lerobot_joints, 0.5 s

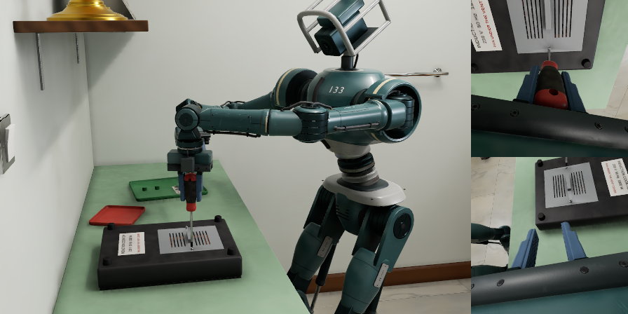R joints 33 65 -29 109 -72 67 -48, 447 -218 230, 20 74 -64, 97 -25 1, 36. L joints 90 5 -87 45 -93 92 -86, 605 61 213, 1 0 -100, -81 59 0, 31. Torso joints 414. Base. Camera 1179 1267 659, -49 -83 -25, -86 51 -1
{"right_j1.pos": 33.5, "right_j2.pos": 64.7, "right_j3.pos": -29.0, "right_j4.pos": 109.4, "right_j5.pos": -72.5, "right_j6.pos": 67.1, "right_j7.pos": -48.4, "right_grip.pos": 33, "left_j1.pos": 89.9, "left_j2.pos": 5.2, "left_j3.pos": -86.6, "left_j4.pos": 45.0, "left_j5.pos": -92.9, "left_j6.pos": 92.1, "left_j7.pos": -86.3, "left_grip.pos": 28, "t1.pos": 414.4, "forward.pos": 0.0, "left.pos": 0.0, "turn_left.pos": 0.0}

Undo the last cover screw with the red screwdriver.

{"right_j1.pos": 33.6, "right_j2.pos": 64.5, "right_j3.pos": -29.1, "right_j4.pos": 109.3, "right_j5.pos": -72.6, "right_j6.pos": 67.1, "right_j7.pos": -48.4, "right_grip.pos": 33, "left_j1.pos": 89.0, "left_j2.pos": 5.6, "left_j3.pos": -87.2, "left_j4.pos": 45.4, "left_j5.pos": -92.8, "left_j6.pos": 90.8, "left_j7.pos": -115.8, "left_grip.pos": 0, "t1.pos": 414.5, "forward.pos": 0.0, "left.pos": 0.0, "turn_left.pos": 0.0}
